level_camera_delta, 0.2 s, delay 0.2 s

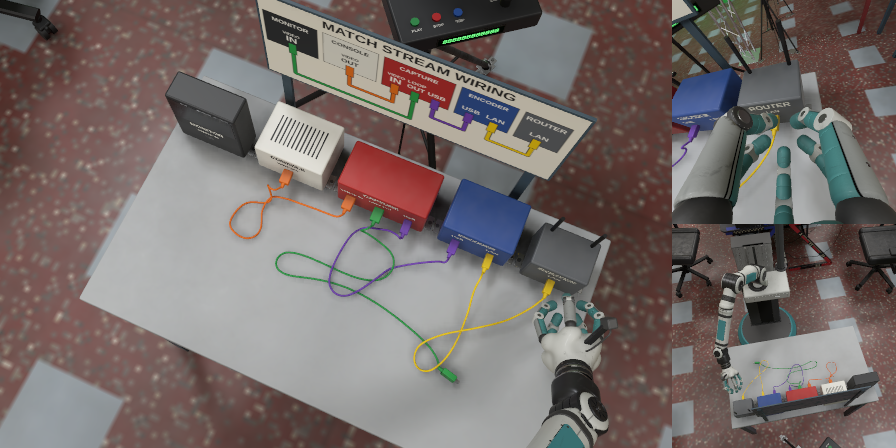R 421 1295 237, 19 59 79, 17 77 -62, 35, tips 0 -26 147, 24 -8 146, 15 21 147, -15 20 146, -24 -8 147. Base. Camera 1403, 0 95 30, 100 0 0

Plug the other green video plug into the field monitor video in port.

R500497498497499501501t500500500i500500500m500500500r500500500l500500500 B500500500
